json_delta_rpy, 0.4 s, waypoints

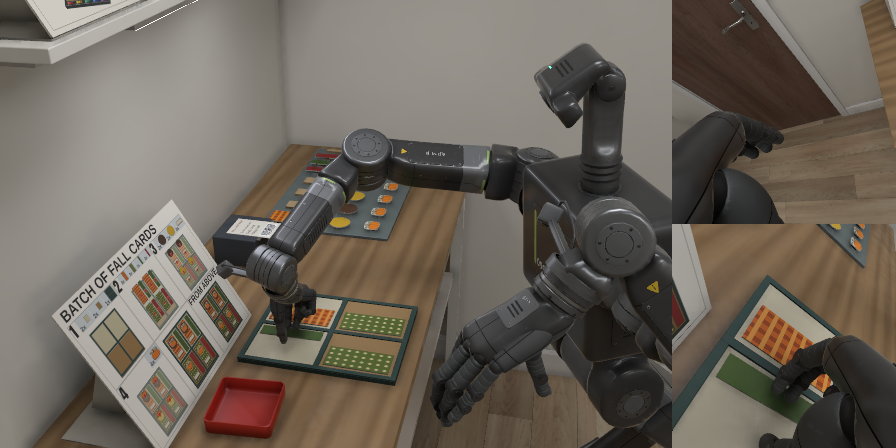R 536 -203 836, 3 5 -100, -44 -90 -6, 35, tips 14 21 124, 24 72 125, 7 72 125, -10 41 66, -22 39 59. L 361 423 1167, 0 0 -100, -100 0 0, 96, tips 15 12 123, 21 -106 124, 4 -106 125, -13 -107 122, -28 -104 102. Base. Camera 623 1034 1725, -13 -87 -47, -99 17 -3

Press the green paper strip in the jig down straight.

{"right": {"position": {"x": 1.1, "y": 2.6, "z": -9.6}, "rotation": {"roll": 0.8, "pitch": -0.2, "yaw": 0.0}, "thumb": {"thumb_x": 0.1, "thumb_y": -0.1, "thumb_z": 0.0}, "index": {"index_x": 0.0, "index_y": 0.1, "index_z": 0.0}, "middle": {"middle_x": -0.1, "middle_y": -0.8, "middle_z": -0.1}, "little": {"little_x": 0.7, "little_y": 0.1, "little_z": -0.4}}, "base": {"forward": 0.0, "left": 0.1, "turn_left": 0.0}}
